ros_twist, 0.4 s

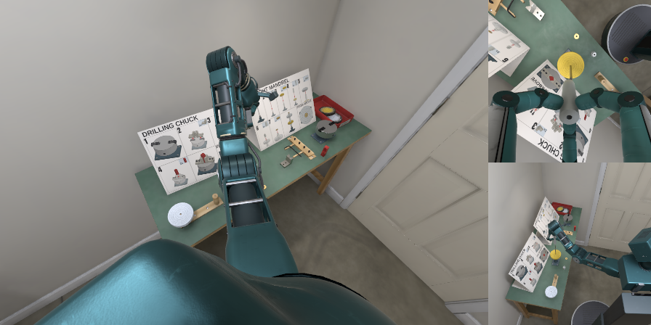R 453 444 351, 1 0 -100, -100 -7 -1, 18, tips 0 -18 135, 15 9 135, -15 9 135. Base. Head 46 52. Camera 81 54 825, 42 44 -79, 72 -69 0

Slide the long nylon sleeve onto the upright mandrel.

twist: {linear: {x: -0.014, y: 0.012, z: 0.000}, angular: {x: 0.00, y: 0.01, z: 0.03}}
gripper: {position: 0.004}
thumb: {thumb_x: 0.000, thumb_y: 0.000, thumb_z: 0.000}
index: {index_x: 0.000, index_y: 0.000, index_z: 0.000}
middle: {middle_x: 0.000, middle_y: 0.000, middle_z: 0.000}
cmd_vel: {linear: {x: 0.000, y: 0.000}, angular: {z: 0.000}}
head: {pan: 0.00, tilt: 0.00}
